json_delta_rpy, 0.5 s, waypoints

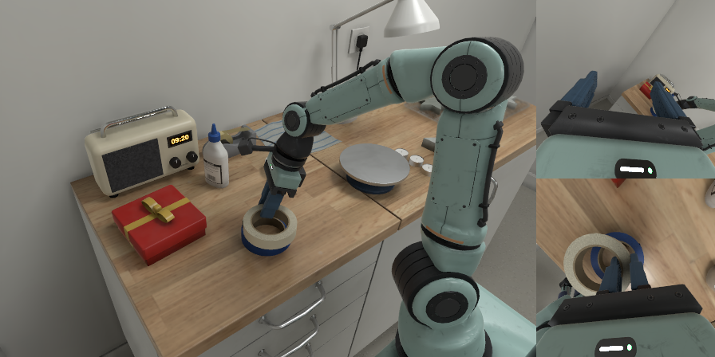R 15 -522 939, 26 -13 -96, -44 -90 0, 19. L 227 69 1234, 56 -81 -14, -74 -57 36, 94. Camera 399 -19 1510, -48 -63 -61, -81 59 3

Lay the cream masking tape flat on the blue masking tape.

{"right": {"position": {"x": -9.1, "y": -23.5, "z": -23.3}, "grip": 0.52}, "left": {"position": {"x": 0.2, "y": 0.0, "z": -0.2}}}
